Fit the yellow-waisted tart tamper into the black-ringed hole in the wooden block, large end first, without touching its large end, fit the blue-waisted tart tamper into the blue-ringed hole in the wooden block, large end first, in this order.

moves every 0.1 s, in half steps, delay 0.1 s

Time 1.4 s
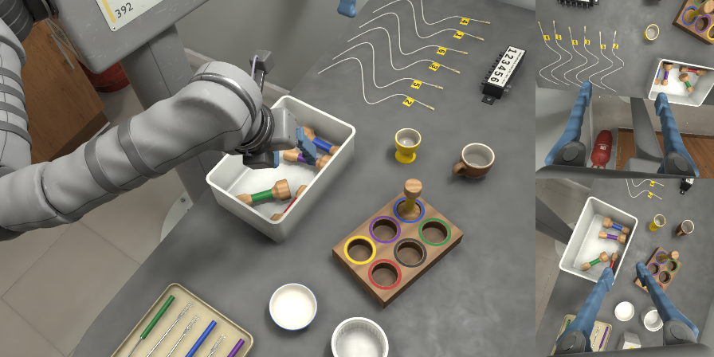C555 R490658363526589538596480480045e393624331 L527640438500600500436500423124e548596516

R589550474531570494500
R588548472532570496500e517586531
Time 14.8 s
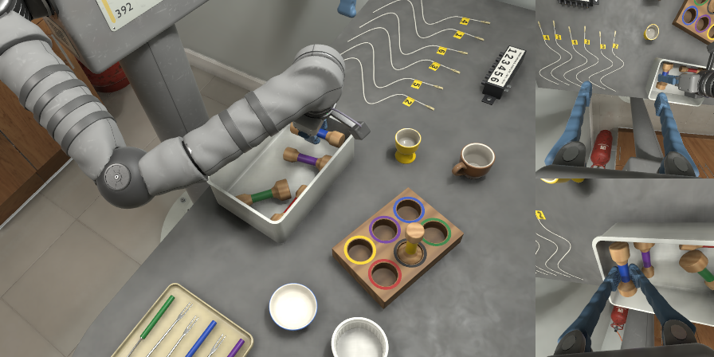C555 R497695406498594534450529419017e423651356 L527640438500600500437500423124e548596516

R497424486496480458500
R503430483496478458500
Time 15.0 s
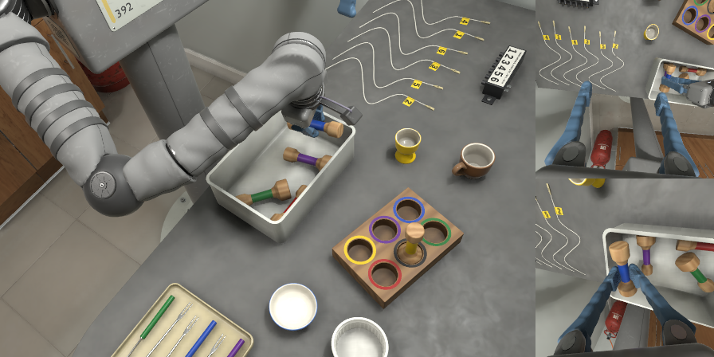C555 R497686405511594533461535415017e417650351 L527640438500600500437500423124e548596516

R512440477496478458500
R519448472495480456500e458512482
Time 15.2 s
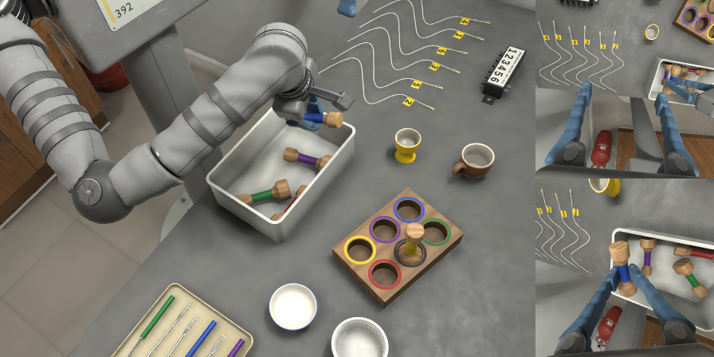C555 R497682404518593533468537413017e415650349 L527640438500600500436500423124e548596516

R530458465495480456500
R537468460495480456500
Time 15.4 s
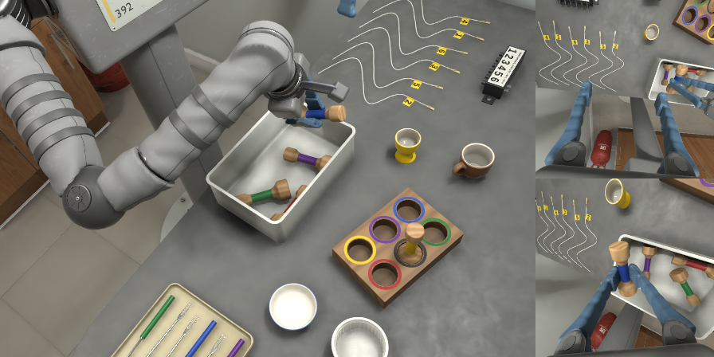C555 R499678401528590533479539410017e412650347 L527640438500600500437500423124e548596516

R548478454495480456500
R553486451495480456500
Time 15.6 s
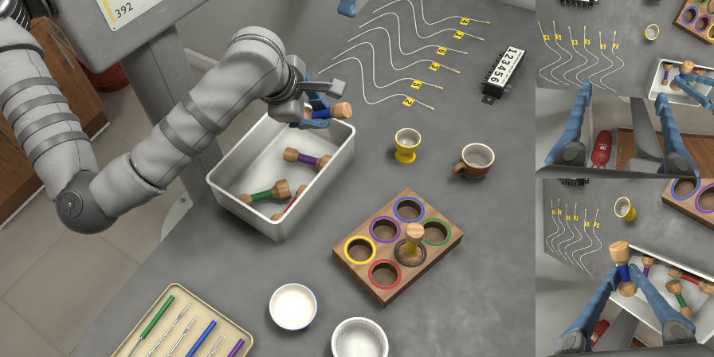C555 R502675398537587533490540409017e408652346 L527640438500600500437500423124e548596516

R559492447495480456500
R562496445495480456500
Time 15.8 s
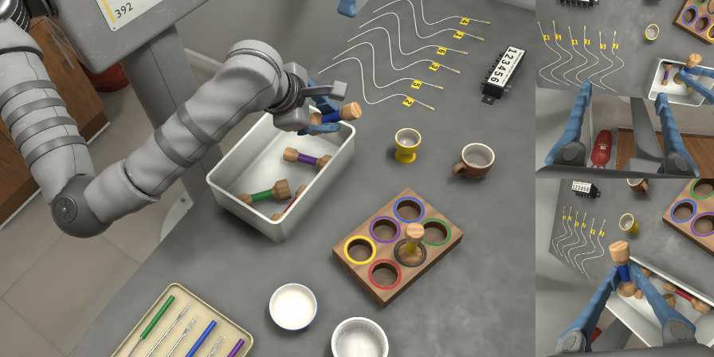C555 R507674393546582535500539408017e406654346 L527640438500600500437500423124e548596516

R564498444495482456500
R564498444495482454500e484540520
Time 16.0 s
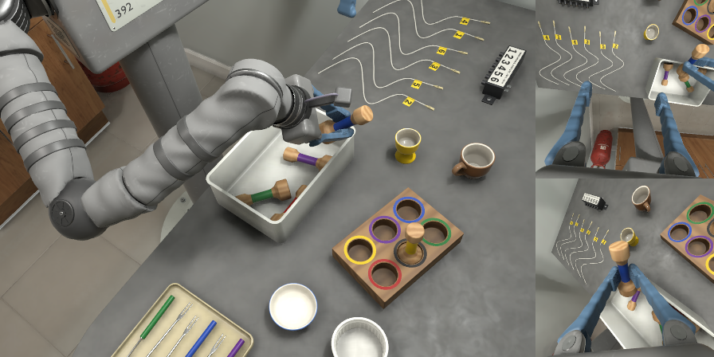C555 R513674389554576537511537408017e403656346 L527640438500600500437500423124e548596516

R562502445495482454500e486542523
R560506445495482454500e493540526
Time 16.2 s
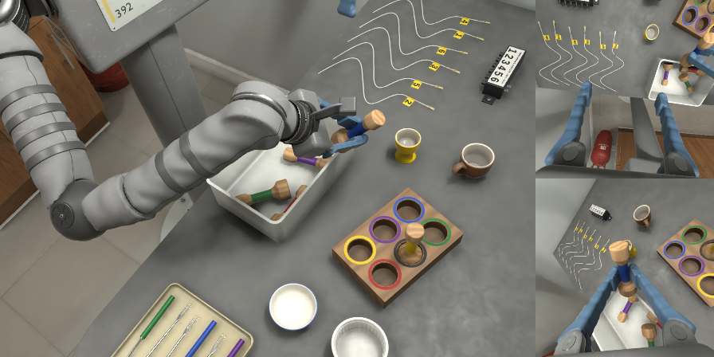C555 R518673384561569539521534408017e402659348 L527640438500600500437500423124e548596516

R558512445495482454500e497536527
R554518446493482455500e502534528
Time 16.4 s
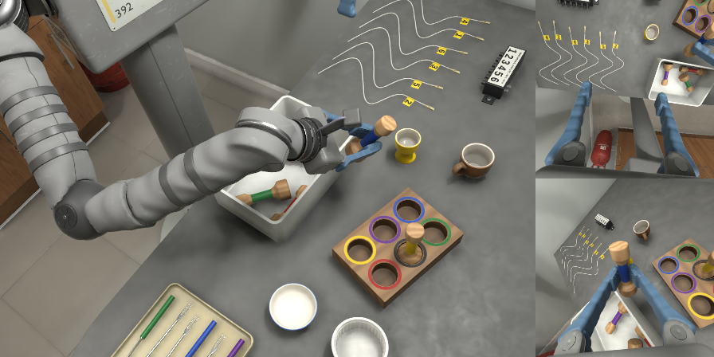C555 R523674379567561542531529409016e401662350 L527640438500600500436500423124e548596516

R551528449493482456500
R549534449495482456500
